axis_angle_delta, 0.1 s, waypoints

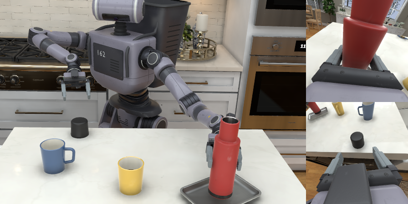R 422 110 118, 47 73 -50, 84 -55 -1, 94. L 451 877 132, 80 59 -12, 60 -80 2, 76. Camera 1319 1338 722, -70 -61 -38, -67 74 4

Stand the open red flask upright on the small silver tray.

right position: 0.0 0.0 0.0; rotation: -0.74 -0.26 -0.62 0.6
left position: 0.0 0.0 -0.1; rotation: 0.97 0.23 -0.01 0.6; gripper: 6.7
